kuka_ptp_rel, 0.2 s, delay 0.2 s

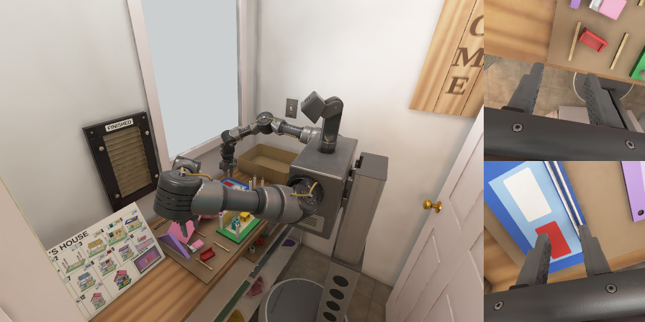R joints 98 11 -127 61 -62 23 -20, 648 -205 109, 0 0 -100, 29 96 0, 33. L joints 127 51 -128 120 -72 16 -32, 448 369 242, 0 -1 -100, -11 -99 1, 46. Torso joints 761. Base. Camera -81 851 924, 45 -75 -48, -86 -51 -1

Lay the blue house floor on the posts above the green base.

R: PTP_REL {A1 -2.99, A2 0.03, A3 2.93, A4 -2.49, A5 -1.31, A6 -2.43, A7 -4.93}
L: PTP_REL {A1 -1.42, A2 0.02, A3 -0.32, A4 0.10, A5 0.90, A6 -1.47, A7 0.18}
SET_torso({t1 11.0})
